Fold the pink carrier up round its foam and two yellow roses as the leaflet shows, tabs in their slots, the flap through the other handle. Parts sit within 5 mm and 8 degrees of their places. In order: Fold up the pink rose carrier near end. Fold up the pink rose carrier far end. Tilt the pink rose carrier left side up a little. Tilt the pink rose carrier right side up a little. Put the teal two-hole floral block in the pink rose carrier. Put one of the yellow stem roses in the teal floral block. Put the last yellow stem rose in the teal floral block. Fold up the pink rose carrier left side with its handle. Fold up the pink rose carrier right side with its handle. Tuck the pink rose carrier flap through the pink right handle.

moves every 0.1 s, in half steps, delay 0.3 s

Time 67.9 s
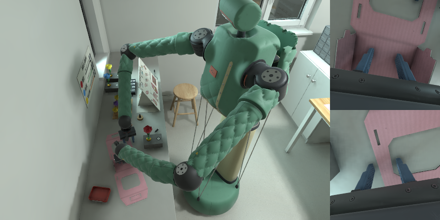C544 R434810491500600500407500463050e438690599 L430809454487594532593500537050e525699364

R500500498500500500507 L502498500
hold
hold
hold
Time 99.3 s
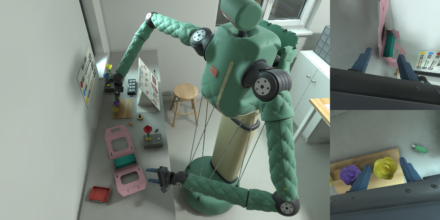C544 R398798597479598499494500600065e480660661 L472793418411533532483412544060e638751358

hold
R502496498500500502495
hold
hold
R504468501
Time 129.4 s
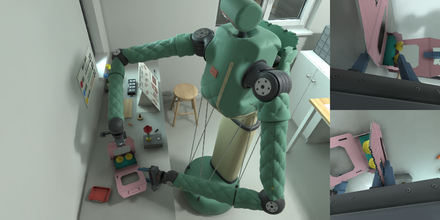C544 R430772455493598516465482592001e429684568 L459798423411533532483412544060e625757364

R504506499504500503500
R504504503
hold
hold
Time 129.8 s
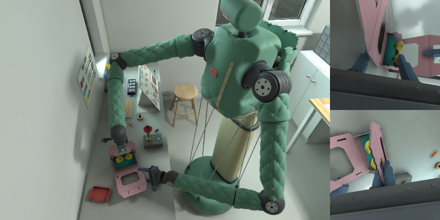C544 R432773451489596527466471589001e428684558 L459798422411533532483412544060e626757364

R502504502500498500534 L502498500500502500460
L504500499500502500460
L503498496500502500460
R504496503 L502498500500500500460
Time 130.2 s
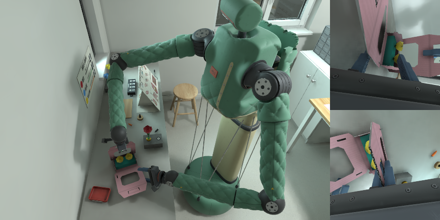C544 R432773451489596527466471589001e428684557 L459798423411533532483412544060e626757364

R505464493 L502496502500500500478
R509432483498500500500
R510410475
R506408475494500497500e492466487 L504500501
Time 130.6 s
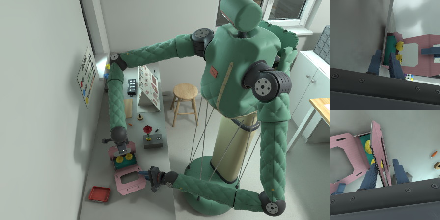C544 R432773451489596527465470589035e428684557 L459798422412533533483412544018e625756362

R483426477483500493500e494472509
R464458484474500488500e500492536
R451472488468502487500
R453478491468502487500
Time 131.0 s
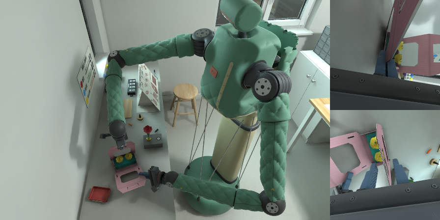C544 R433756446489596525465473590035e426678556 L460798422412533533483411543001e625755362

R472488498479500493500
hold
R502496498
hold
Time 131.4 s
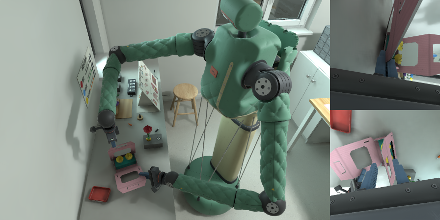C544 R424749443499600503464496593035e427677566 L460798422412533533483411543001e625755362

L502498500
L499496504494500499500
L499492506490500496500
L499488508487500494500e482500497
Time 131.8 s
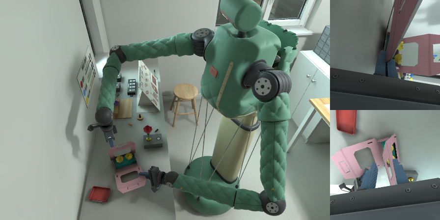C544 R422749443500600500464500593035e427677568 L460798422412533533483411543001e625755362

L498484510483500493500e478500497
L498482512479500493500e476500498
L498482512477500492500e472500500
L496482514477500490500
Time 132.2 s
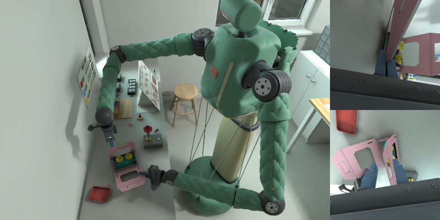C544 R422749443499600500464500593035e427677568 L459797423412537532482414548001e625756362

L496482515477500490500
L495482517475500490500
L495484517475500490500
L495486517477500490500
